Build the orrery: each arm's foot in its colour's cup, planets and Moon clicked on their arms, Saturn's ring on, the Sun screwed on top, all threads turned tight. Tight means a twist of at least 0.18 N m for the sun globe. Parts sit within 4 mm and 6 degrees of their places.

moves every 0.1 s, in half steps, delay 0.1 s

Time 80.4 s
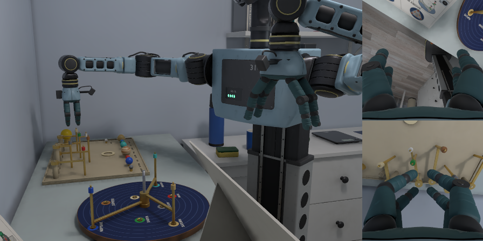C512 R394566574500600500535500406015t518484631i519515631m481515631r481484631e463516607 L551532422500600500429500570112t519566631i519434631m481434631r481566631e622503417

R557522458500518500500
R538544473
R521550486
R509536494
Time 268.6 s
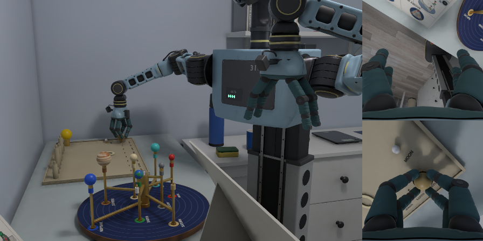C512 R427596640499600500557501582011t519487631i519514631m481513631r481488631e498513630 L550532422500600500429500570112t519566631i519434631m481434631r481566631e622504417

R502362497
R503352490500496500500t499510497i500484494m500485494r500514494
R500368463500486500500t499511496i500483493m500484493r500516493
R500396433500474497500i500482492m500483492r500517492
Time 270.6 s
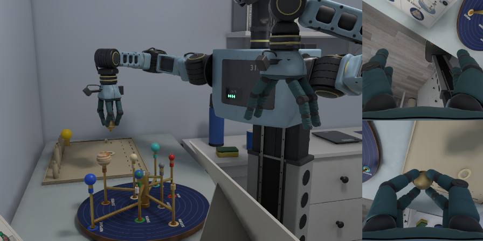C512 R437561543500600501436499577010t519488631i519514631m481513631r481488631e468513613 L551532422500600500429500571112t519566631i519434631m481434631r481566631e622504417

R566494342498432499500e415544364
R572494344497432500500e429536354
R575494346497432500500e444530345
R580494347497432500500e458524339
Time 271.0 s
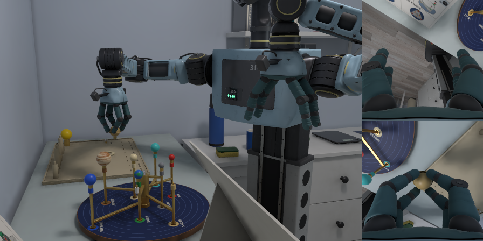C512 R446561517500600501412500547010t519488631i519514631m481513631r481488631e453520592 L550532422500600500429500571112t519566631i519434631m481434631r481566631e622504417

R584494351498432499500e474516335
R589494354498432499500e488502339
R592494357498434499500e502486344
R594492358497434500500e518480343
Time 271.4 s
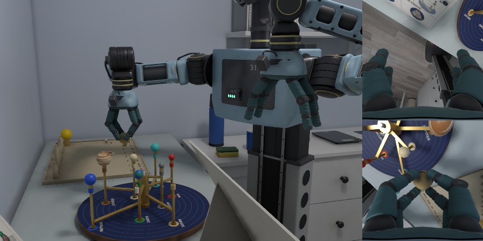C512 R459560493501600501401500511010t519488631i519514631m481513631r481488631e447523565 L551532422500600500429500571112t519566631i519434631m481434631r481566631e622504417

R599494362497434500500e532484347
R602494364497434500500e547488350
R605494366497436500500e562488354
R607496370497436500500e576484359
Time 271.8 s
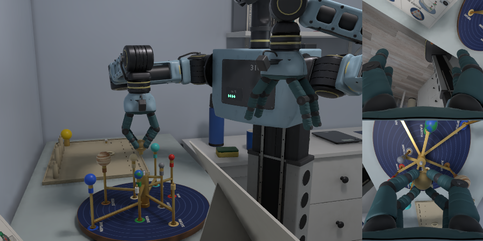C512 R474559469500600501403501474010t519488631i519514631m481513631r481488631e451521540 L551532422500600500429500571112t519566631i519434631m481434631r481566631e622503417

R600500383497442500500
R589508402497450500500
R563520432497464500500
R536528462
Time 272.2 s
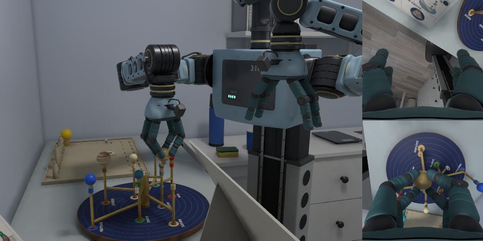C512 R490559449500600502417501444010t519488631i519514631m481513631r481488631e463519519 L551533422500600500429500571112t519566631i519434631m481434631r481566631e622504417

R514524485497490500500
hold
R502506501t499508497i500487495m500488495r500512495
R500502503498500499500
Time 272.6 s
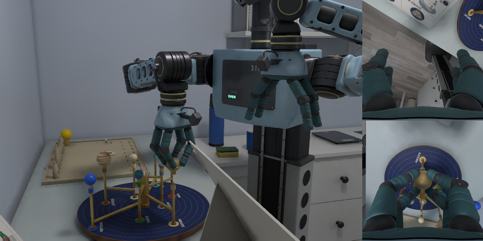C512 R495563444500600501423500436010t519488631i519514631m481513631r481488631e467520514 L551532422500600500429500571112t519566631i519434631m481434631r481566631e622504417

hold
R500498503
R500504503
R501512506
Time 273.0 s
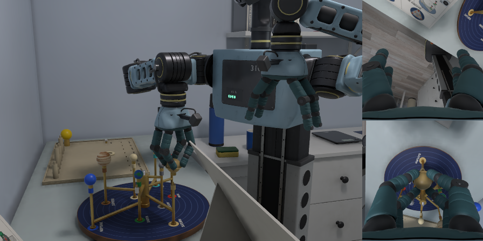C512 R495563444500600500423500436010t519487631i519514631m481513631r481488631e467520514 L551532422500600500429500570112t519566631i519434631m481434631r481566631e622504417

R501520506
R499520504
R499516504
R499512504
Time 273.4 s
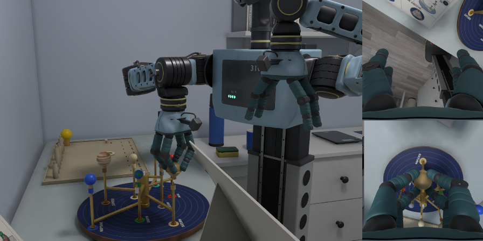C512 R495566444500600500423500436010t519487631i519514631m481513631r481488631e467521515 L551532422500600500429500571112t519566631i519434631m481434631r481566631e622504417

R500510503
R500510503
R500510503
R500508503
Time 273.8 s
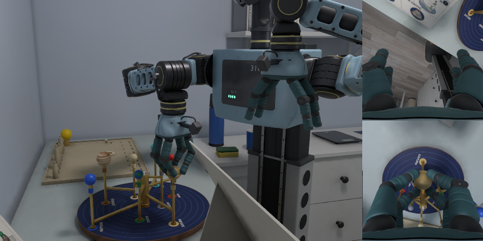C512 R495568444500600500423500436010t519487631i519514631m481513631r481488631e467522515 L551532422500600500429500571112t519566631i519434631m481434631r481566631e622504417

R499508504i500486494m500487494
Rt499509496i500484493m500485493r500514493
Rt499510496i500483493m500484493r500516493
Rt499511495i500482492m500483492r500517492
hold
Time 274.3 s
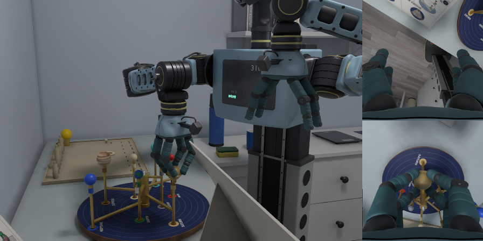C512 R495568444500600500423500436010t519487631i519514631m481512631r481488631e467523515 L551532422500600500429500570112t519566631i519434631m481434631r481566631e622504417

hold
R500498503
R500490503
R500482503
R500476503t499510497i500485494m500485494r500514494
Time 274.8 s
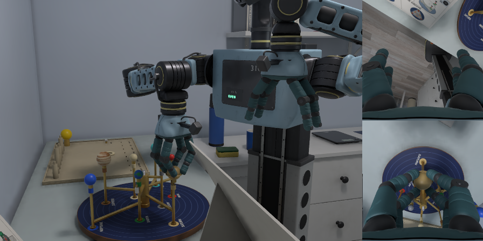C512 R495568444500600500423500436010t519487631i519514631m481512631r481488631e467523515 L551533422500600500429500570112t519566631i519434631m481434631r481566631e622504417

Rt499508497i500487495m500488495r500512495
hold
R499494504
hold
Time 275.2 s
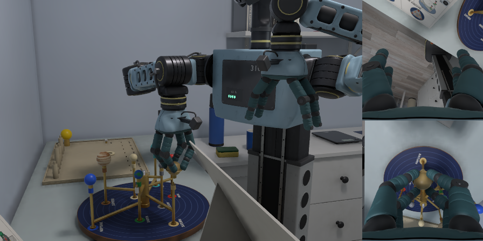C512 R495565444500600500423500436010t519487631i519514631m481513631r481488631e467521515 L551532422500600500429500571112t519566631i519434631m481434631r481566631e622504417

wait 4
R499500504
hold
hold
R499498504
hold
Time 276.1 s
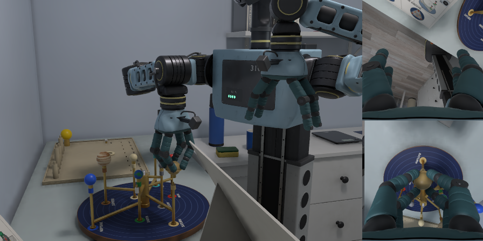C512 R495565444500600500423500436010t519487631i519514631m481513631r481488631e467521515 L551532422500600500429500571112t519566631i519434631m481434631r481566631e622504417

hold
R499506504
R498514506
R498516506
R498514506
R499512504
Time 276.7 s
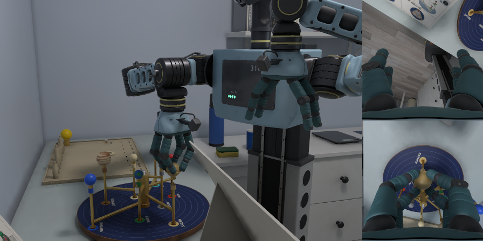C512 R494566445500600500423500436010t519487631i519514631m481513631r481488631e466522515 L551532422500600500429500570112t519566631i519434631m481434631r481566631e622504417

R500510503
R500510503
R500508503
hold
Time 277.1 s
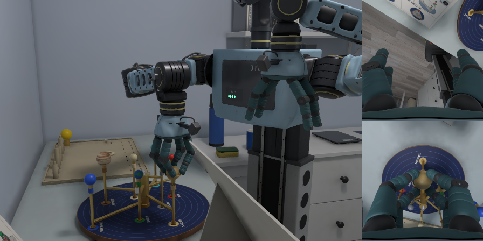C512 R494568445500600500423500436010t519487631i519514631m481513631r481488631e466523516 L551532422500600500429500571112t519566631i519434631m481434631r481566631e622504417

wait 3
Rt499507498i500489496m500489496r500510496
Rt499502499i500495498m500496498r500504498
Rt499497499i500501499m500503499r500497499
Rt499495500i500504500m500505500r500494500
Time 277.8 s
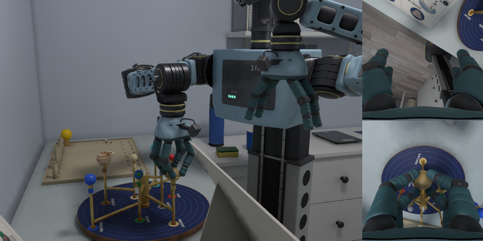C512 R494569445500600500423500436011t519487631i519514631m481513631r481488631e466524516 L551532422500600500429500571112t519566631i519434631m481434631r481566631e622504417

Rt499494500i500505500m500506500r500494500
Rt500496501
R500494503t500499500i500502500m500502500r500498500
R500482503e500488500
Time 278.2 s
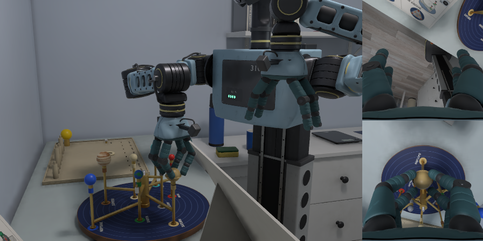C512 R494569445500600500423500436021t518481631i519518631m481518631r481482631e466523516 L551532422500600500429500571112t519566631i519434631m481434631r481566631e622504417

R500474503e500482500
R500470503
R494476511
R483486522
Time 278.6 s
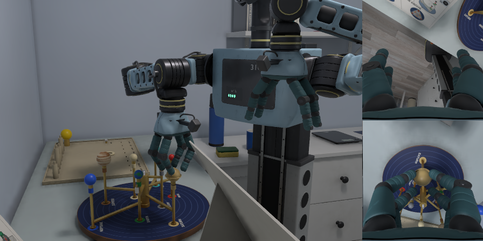C512 R494566445500600500423500436020t518482631i519518631m481518631r481482631e466521516 L551532422500600500429500571112t519566631i519434631m481434631r481566631e622503417

R478494529
hold
hold
hold
